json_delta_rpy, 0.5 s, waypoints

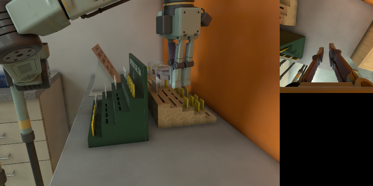R 652 -316 247, 1 0 -100, 31 -95 0, 16. Base. Camera 504 -763 359, 13 95 -30, 99 -14 -4

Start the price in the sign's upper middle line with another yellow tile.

{"arm": {"position": {"x": 81.9, "y": 105.6, "z": -46.9}, "rotation": {"roll": -0.4, "pitch": 0.1, "yaw": 36.1}}, "base": {"forward": 0.0, "left": 0.1, "turn_left": 0.0}}
